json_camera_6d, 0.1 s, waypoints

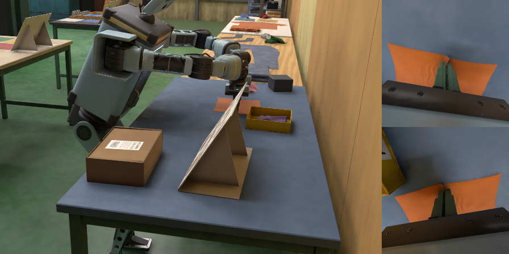R 218 -86 2152, -3 94 33, -98 -9 15, 2. L 253 -155 2345, -4 94 34, 98 10 -16, 2. Base. Camera 662, 3 -94 -34
{"right": {"position": [0.218, -0.086, 2.152], "rotation": [-0.173, 0.325, -0.930, -0.984, -0.087, 0.153], "gripper": 0.002}, "left": {"position": [0.253, -0.155, 2.345], "rotation": [0.188, -0.325, 0.927, 0.982, 0.096, -0.165], "gripper": 0.002}, "base": [0.000, 0.000, 0.000]}

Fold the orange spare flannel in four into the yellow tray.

{"right": {"position": [0.219, -0.124, 2.139], "rotation": [-0.174, 0.323, -0.930, -0.985, -0.072, 0.160], "gripper": 0.003}, "left": {"position": [0.255, -0.192, 2.331], "rotation": [0.188, -0.323, 0.927, 0.982, 0.095, -0.166], "gripper": 0.004}, "base": [0.000, 0.000, -0.001]}
